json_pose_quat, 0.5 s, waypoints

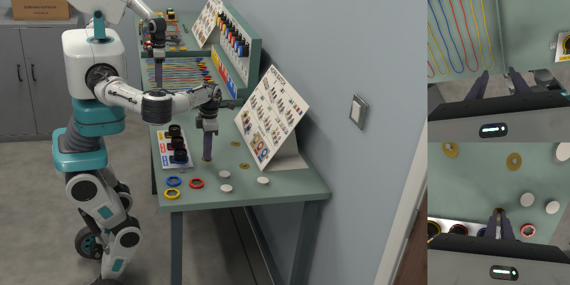R 394 -333 48, 0 0 -100, -13 -99 0, 11. L 330 194 131, 0 0 -100, -13 -99 0, 60. Base. Camera -80 -1683 937, 30 81 -50, 95 -32 5
{"right": {"position": [0.394, -0.333, 0.048], "rotation": [0.001, -0.998, 0.067, -0.001], "gripper": 0.011}, "left": {"position": [0.330, 0.194, 0.131], "rotation": [0.001, -0.998, 0.065, 0.002], "gripper": 0.060}, "base": [0.000, 0.000, 0.000]}

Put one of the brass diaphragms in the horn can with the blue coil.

{"right": {"position": [0.329, -0.298, 0.081], "rotation": [-0.002, -0.998, 0.066, 0.001], "gripper": 0.000}, "left": {"rotation": [-0.001, -0.998, 0.065, 0.000]}}
